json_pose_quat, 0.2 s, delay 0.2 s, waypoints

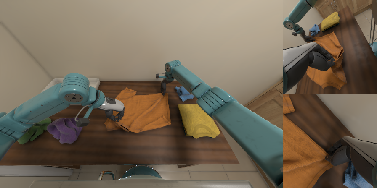R 603 -162 837, -50 -1 -87, 87 0 -50, 0, tips 17 44 122, 22 57 125, 4 53 124. L 350 119 950, -11 15 -98, -45 87 19, 0, tips 17 -46 122, 22 -55 125, 5 -51 123. Base. Head 0 49. Camera 149 0 1353, 66 0 -75, 0 -100 0
{"right": {"position": [0.603, -0.162, 0.837], "rotation": [0.181, -0.683, -0.683, 0.185], "gripper": 0.000, "thumb": [0.017, 0.044, 0.122], "index": [0.022, 0.057, 0.125], "middle": [0.004, 0.053, 0.124]}, "left": {"position": [0.350, 0.119, 0.950], "rotation": [0.037, 0.237, -0.967, -0.089], "gripper": 0.000, "thumb": [0.017, -0.046, 0.122], "index": [0.022, -0.055, 0.125], "middle": [0.005, -0.051, 0.123]}, "base": [0.000, 0.000, 0.000], "head": [-0.001, 0.849]}

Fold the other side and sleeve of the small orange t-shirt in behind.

{"right": {"position": [0.603, -0.162, 0.838], "rotation": [0.179, -0.684, -0.683, 0.183], "thumb": [0.020, 0.073, 0.106], "index": [0.019, 0.033, 0.113], "middle": [0.005, 0.043, 0.119]}, "left": {"position": [0.390, 0.119, 0.940], "rotation": [0.049, 0.324, -0.934, -0.142], "thumb": [0.020, -0.073, 0.105], "index": [0.019, -0.030, 0.113], "middle": [0.005, -0.043, 0.119]}, "base": [-0.001, 0.000, 0.000], "head": [0.001, 0.850]}
